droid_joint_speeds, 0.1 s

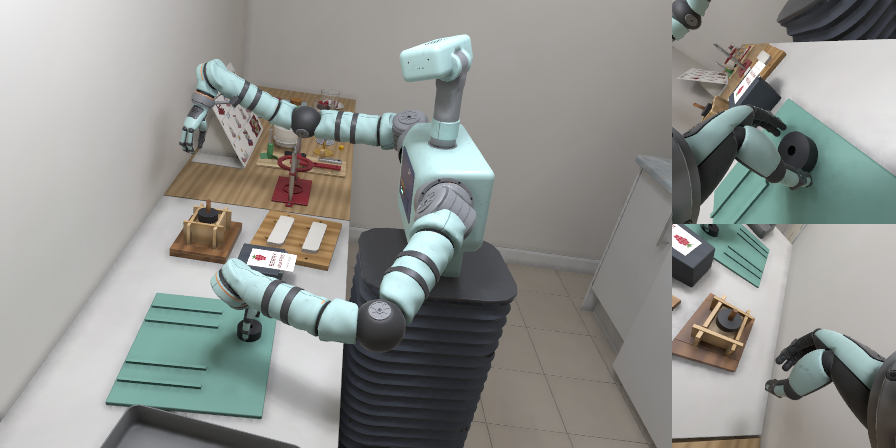R joints 80 32 -13 45 99 -117 -7, 653 -224 1086, -3 -14 -99, 50 86 -13, 24, tips 13 21 105, 18 58 105, 4 57 105. L joints 39 66 -37 94 135 -92 -48, 436 281 899, -1 0 -100, 16 99 0, 68, tips 13 1 104, 18 -79 105, 3 -80 105. Torso joints 269. Base. Camera 376 1251 1710, -8 -87 -48, -99 2 13

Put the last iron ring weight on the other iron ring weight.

[0.00, 0.00, 0.00, 0.00, 0.00, 0.00, 0.00, 0.70, 0.000, 0.000, 0.000, 0.000, 0.000, 0.000, 0.000, 0.000, 0.000, -0.01, -0.03, -0.01, -0.03, -0.03, 0.01, -0.03, 0.16, 0.000, 0.000, 0.000, 0.000, 0.000, 0.000, 0.000, 0.000, 0.000, 0.000, 0.000, 0.000, 0.00]
